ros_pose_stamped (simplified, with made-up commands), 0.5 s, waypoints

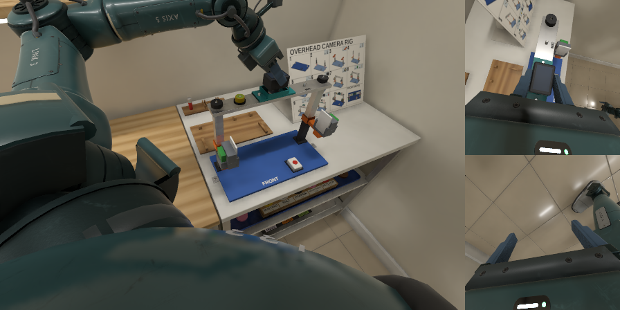R 137 -355 429, 0 -1 -100, -66 76 -1, 110. L 518 299 1093, 58 -26 -77, -41 -91 0, 41. Base. Head 43 49. Camera 87 53 1327, 48 45 -75, 68 -73 0
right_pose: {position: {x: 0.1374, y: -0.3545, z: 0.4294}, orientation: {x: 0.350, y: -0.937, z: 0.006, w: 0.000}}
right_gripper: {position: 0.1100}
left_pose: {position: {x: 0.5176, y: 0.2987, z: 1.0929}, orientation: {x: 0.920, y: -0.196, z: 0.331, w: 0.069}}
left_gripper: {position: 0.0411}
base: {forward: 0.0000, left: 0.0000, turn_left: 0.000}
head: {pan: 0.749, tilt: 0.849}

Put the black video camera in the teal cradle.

right_pose: {position: {x: 0.1376, y: -0.3549, z: 0.4296}, orientation: {x: 0.349, y: -0.937, z: 0.006, w: 0.000}}
left_pose: {position: {x: 0.5177, y: 0.2991, z: 1.0831}, orientation: {x: 0.920, y: -0.196, z: 0.331, w: 0.069}}
left_gripper: {position: 0.0312}
